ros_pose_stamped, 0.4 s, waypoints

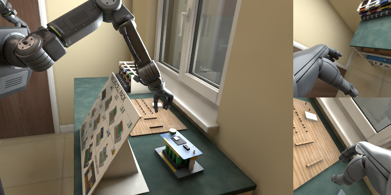R 299 -606 134, -1 0 -100, 86 -52 0, 40, tips 13 13 105, 20 66 105, 5 66 105, -8 34 56, -18 33 50. L 447 228 348, 0 0 -100, -100 0 0, 81, tips 13 10 103, 18 -89 104, 3 -90 105, -11 -90 102, -24 -88 86. Base. Camera -478 -746 500, 90 24 -38, 28 -96 6
right_pose: {position: {x: 0.2994, y: -0.6056, z: 0.1340}, orientation: {x: 0.871, y: 0.492, z: -0.003, w: 0.001}}
right_gripper: {position: 0.0402}
right_thumb: {thumb_x: 0.0128, thumb_y: 0.0129, thumb_z: 0.1048}
right_index: {index_x: 0.0196, index_y: 0.0657, index_z: 0.1055}
right_middle: {middle_x: 0.0054, middle_y: 0.0658, middle_z: 0.1053}
right_ring: {ring_x: -0.0084, ring_y: 0.0339, ring_z: 0.0555}
right_little: {little_x: -0.0180, little_y: 0.0330, little_z: 0.0498}
left_pose: {position: {x: 0.4469, y: 0.2282, z: 0.3475}, orientation: {x: 0.708, y: -0.707, z: -0.001, w: 0.000}}
left_gripper: {position: 0.0806}
left_thumb: {thumb_x: 0.0126, thumb_y: 0.0103, thumb_z: 0.1033}
left_index: {index_x: 0.0178, index_y: -0.0891, index_z: 0.1042}
left_middle: {middle_x: 0.0034, middle_y: -0.0896, middle_z: 0.1052}
left_ring: {ring_x: -0.0106, ring_y: -0.0901, ring_z: 0.1021}
left_little: {little_x: -0.0237, little_y: -0.0879, little_z: 0.0857}
base: {forward: 0.0000, left: 0.0000, turn_left: 0.000}

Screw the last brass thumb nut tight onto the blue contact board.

right_pose: {position: {x: 0.3564, y: -0.5341, z: 0.0960}, orientation: {x: 0.718, y: 0.696, z: 0.002, w: 0.001}}
right_gripper: {position: 0.0404}
right_thumb: {thumb_x: 0.0129, thumb_y: 0.0127, thumb_z: 0.1048}
right_index: {index_x: 0.0195, index_y: 0.0657, index_z: 0.1054}
right_middle: {middle_x: 0.0054, middle_y: 0.0661, middle_z: 0.1053}
right_little: {little_x: -0.0178, little_y: 0.0330, little_z: 0.0498}
left_pose: {position: {x: 0.4463, y: 0.2281, z: 0.3478}, orientation: {x: 0.707, y: -0.707, z: -0.001, w: 0.000}}
base: {forward: -0.0001, left: 0.0000, turn_left: 0.000}
